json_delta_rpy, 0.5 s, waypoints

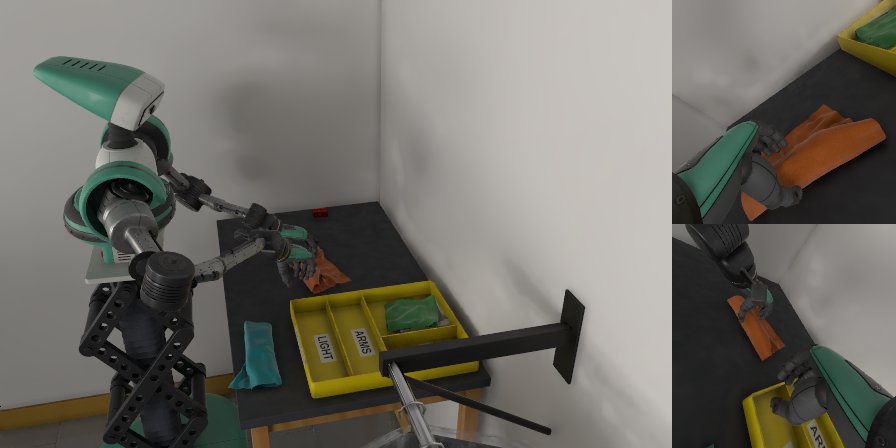R 411 -156 131, 6 8 -100, 71 70 10, 26, tips 15 26 124, 21 68 125, 4 67 125, -13 68 122, -28 69 109. L 468 78 48, 16 5 -99, -96 -22 -17, 60, tips 15 -9 125, 21 -84 125, 4 -84 126, -12 -85 121, -28 -87 109. Base. Camera 246 -1619 1069, 17 87 -47, 98 -20 -3

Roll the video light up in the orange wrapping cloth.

{"right": {"position": {"x": 0.1, "y": 0.0, "z": 0.0}, "thumb": {"thumb_x": -0.5, "thumb_y": -0.8, "thumb_z": 0.5}, "index": {"index_x": 0.0, "index_y": 0.1, "index_z": -0.4}, "middle": {"middle_x": 0.1, "middle_y": 0.5, "middle_z": 0.6}, "ring": {"ring_x": 0.0, "ring_y": 0.1, "ring_z": 0.0}, "little": {"little_x": 0.0, "little_y": 0.1, "little_z": 0.0}}, "left": {"position": {"x": -3.9, "y": -1.4, "z": -5.4}, "rotation": {"roll": 3.1, "pitch": -13.0, "yaw": 1.1}, "grip": 0.63, "thumb": {"thumb_x": 0.2, "thumb_y": 0.0, "thumb_z": 0.1}, "index": {"index_x": 0.0, "index_y": -0.1, "index_z": 0.3}, "middle": {"middle_x": 0.1, "middle_y": 0.4, "middle_z": 0.0}, "ring": {"ring_x": 0.0, "ring_y": 0.0, "ring_z": -0.2}, "little": {"little_x": 0.2, "little_y": 0.1, "little_z": -0.2}}, "base": {"forward": -0.1, "left": 0.1, "turn_left": 0.0}}
